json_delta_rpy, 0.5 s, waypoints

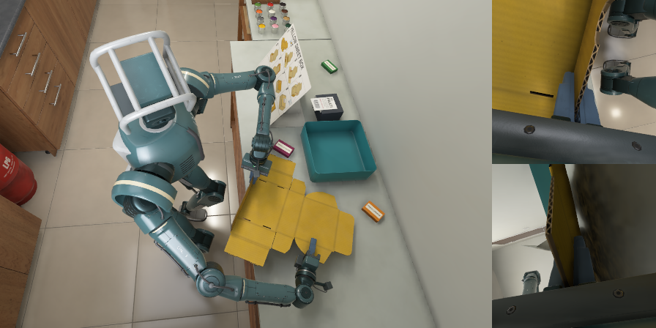R 613 -162 73, 16 95 -27, -4 -26 -96, 2. L 348 48 54, -3 -26 -97, -99 15 -1, 3. Base. Camera 366 -499 1142, -5 49 -87, 98 20 6

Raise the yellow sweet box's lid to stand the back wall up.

{"right": {"position": {"x": 6.0, "y": 9.1, "z": 30.8}, "rotation": {"roll": -0.7, "pitch": -17.4, "yaw": 7.4}, "grip": 0.00}, "left": {"position": {"x": 0.9, "y": -16.6, "z": -7.0}, "rotation": {"roll": 2.8, "pitch": -0.2, "yaw": 2.6}, "grip": 0.00}, "base": {"forward": 0.3, "left": -0.3, "turn_left": 0.0}}
